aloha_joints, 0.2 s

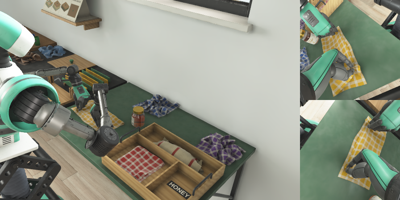R joints 51 31 -58 105 57 -92 -22, 415 -71 26, -6 -44 -90, 13 89 -44, 0, tips 15 41 125, 16 54 126, 7 45 63, -10 43 56, -22 42 51. L joints 41 42 -43 106 70 -86 -45, 429 142 27, -1 25 -97, 0 97 25, 0, tips 16 -40 123, 17 -55 124, 7 -45 63, -10 -42 56, -22 -42 51. Torso joints 238. Base. Camera -236 -1032 888, 62 58 -52, 70 -71 5
[0.722, 0.733, -0.759, 1.853, 1.214, -1.497, -0.788, 0.00, 0.016, -0.040, 0.123, 0.017, -0.055, 0.124, 0.007, -0.045, 0.063, -0.010, -0.042, 0.056, -0.022, -0.042, 0.051, 0.892, 0.533, -1.017, 1.839, 0.990, -1.608, -0.386, 0.00, 0.015, 0.041, 0.125, 0.016, 0.054, 0.126, 0.007, 0.045, 0.063, -0.010, 0.043, 0.056, -0.022, 0.042, 0.051, 0.238, 0.000, 0.000, 0.000]

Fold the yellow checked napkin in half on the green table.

[0.725, 0.729, -0.771, 1.858, 1.192, -1.501, -0.776, 0.00, 0.017, -0.053, 0.118, 0.019, -0.043, 0.120, 0.007, -0.045, 0.063, -0.010, -0.042, 0.056, -0.021, -0.041, 0.051, 0.903, 0.518, -1.035, 1.824, 0.975, -1.631, -0.378, 0.00, 0.017, 0.061, 0.117, 0.020, 0.032, 0.117, 0.007, 0.045, 0.063, -0.010, 0.043, 0.056, -0.021, 0.042, 0.051, 0.238, 0.000, 0.000, 0.000]
